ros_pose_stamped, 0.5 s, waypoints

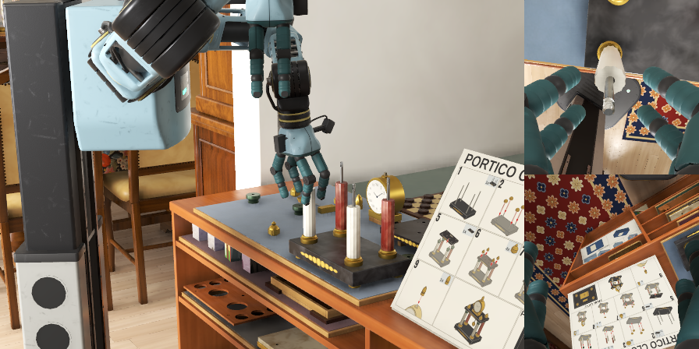R 269 -231 424, 0 0 -100, 0 100 0, 112, tips 19 -66 131, 19 66 131, -19 66 131, -19 -66 131. L 322 151 153, 9 6 -99, 61 -79 0, 48, tips 19 32 131, 19 -32 131, -19 -31 131, -19 31 131. Base. Camera 276 -1463 603, -2 97 -25, 100 1 -2
right_pose: {position: {x: 0.2685, y: -0.2314, z: 0.4239}, orientation: {x: 0.000, y: -1.000, z: 0.000, w: 0.001}}
right_gripper: {position: 0.1117}
right_thumb: {thumb_x: 0.0186, thumb_y: -0.0659, thumb_z: 0.1311}
right_index: {index_x: 0.0186, index_y: 0.0657, index_z: 0.1312}
right_middle: {middle_x: -0.0186, middle_y: 0.0657, middle_z: 0.1312}
right_ring: {ring_x: -0.0186, ring_y: -0.0657, ring_z: 0.1312}
left_pose: {position: {x: 0.3215, y: 0.1508, z: 0.1531}, orientation: {x: -0.946, y: -0.320, z: -0.050, w: 0.015}}
left_gripper: {position: 0.0478}
left_thumb: {thumb_x: 0.0189, thumb_y: 0.0321, thumb_z: 0.1306}
left_index: {index_x: 0.0186, index_y: -0.0320, index_z: 0.1308}
left_middle: {middle_x: -0.0186, middle_y: -0.0312, middle_z: 0.1311}
left_ring: {ring_x: -0.0186, ring_y: 0.0310, ring_z: 0.1311}
base: {forward: 0.0000, left: 0.0000, turn_left: 0.000}

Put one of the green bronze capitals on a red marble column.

right_pose: {position: {x: 0.2685, y: -0.2319, z: 0.4239}, orientation: {x: 0.000, y: -1.000, z: 0.001, w: 0.001}}
left_pose: {position: {x: 0.3387, y: 0.1989, z: 0.2356}, orientation: {x: -0.946, y: -0.320, z: -0.043, w: 0.012}}
left_gripper: {position: 0.0480}
left_thumb: {thumb_x: 0.0189, thumb_y: 0.0320, thumb_z: 0.1307}
left_index: {index_x: 0.0186, index_y: -0.0317, index_z: 0.1310}
left_middle: {middle_x: -0.0186, middle_y: -0.0310, middle_z: 0.1310}
left_ring: {ring_x: -0.0186, ring_y: 0.0315, ring_z: 0.1312}
base: {forward: -0.0001, left: -0.0001, turn_left: 0.000}
